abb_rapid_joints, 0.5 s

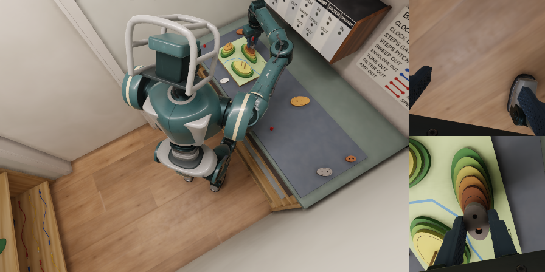R joints 98 13 -102 51 -78 87 -7, 607 -119 910, 0 0 -100, 69 -72 0, 28. L joints 20 35 -114 48 -148 10 -102, 153 362 340, 0 1 -100, 0 -100 -1, 110. Torso joints 321. Base. Camera -304 -264 1773, 33 21 -92, 36 -93 -8
T_ROB_R: MoveAbsJ [97.5,13.3,-102.2,51.1,-77.9,86.5,-7.0], vmax, fine, tool0;
T_ROB_R: g_MoveTo 28.3;
T_ROB_L: MoveAbsJ [20.1,35.3,-113.7,48.0,-148.1,10.3,-102.3], vmax, fine, tool0;
T_ROB_L: g_MoveTo 110.0;
Set_torso [321.4];
Set_base [0.0,0.0,0.0];

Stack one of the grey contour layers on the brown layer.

T_ROB_R: MoveAbsJ [96.9,13.6,-102.4,51.7,-78.2,85.8,-6.7], vmax, fine, tool0;
T_ROB_R: g_MoveTo 15.7;
Set_base [0.1,0.1,0.0];
